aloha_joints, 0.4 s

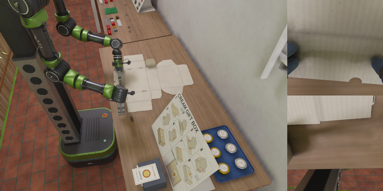R joints 24 -9 91 48 -107 71, 350 -229 57, -7 24 -97, -1 -97 -24, 126, tips 0 -85 141, 12 74 147, -12 74 147. L joints -20 -10 89 40 -71 99, 354 50 18, -4 1 -100, -1 -100 -1, 101, tips 0 59 145, 12 -59 147, -12 -58 147. Torso joints 757. Base. Camera 427 -1092 1052, 5 67 -74, 99 -12 -4
[-0.346, -0.170, 1.552, 0.699, -1.246, 1.736, 0.80, 0.000, 0.059, 0.145, 0.012, -0.059, 0.147, -0.012, -0.058, 0.147, 0.425, -0.153, 1.581, 0.841, -1.861, 1.240, 1.00, 0.000, -0.085, 0.141, 0.012, 0.074, 0.147, -0.012, 0.074, 0.147, 0.757, 0.000, 0.000, 0.000]

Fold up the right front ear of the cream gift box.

[-0.337, -0.160, 1.515, 0.717, -1.240, 1.715, 0.78, 0.000, 0.062, 0.146, 0.012, -0.048, 0.149, -0.012, -0.058, 0.147, 0.097, -0.236, 1.725, 0.726, -1.618, 1.495, 1.00, 0.000, -0.078, 0.144, 0.012, 0.074, 0.147, -0.012, 0.074, 0.147, 0.756, 0.000, 0.000, 0.000]
